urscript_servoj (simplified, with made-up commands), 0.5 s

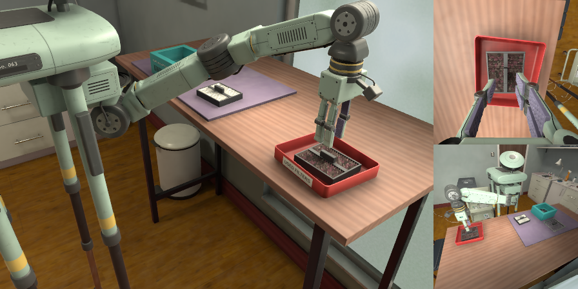R joints 35 119 89 44 69 111 10, 531 -535 95, -1 0 -100, -100 5 1, 40. Torso joints 611. Base. Camera -89 -929 509, 51 67 -54, 80 -61 -1
servoj([0.6170, 2.0785, 1.5560, 0.7661, 1.2017, 1.9427, 0.1659])
rq_move(171)
set_torso([0.611])
set_base([0.000, 0.000, 0.0000])

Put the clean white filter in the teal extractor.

servoj([0.6141, 2.0795, 1.5545, 0.7711, 1.2003, 1.9421, 0.1632])
set_base([-0.020, 0.041, 0.0000])
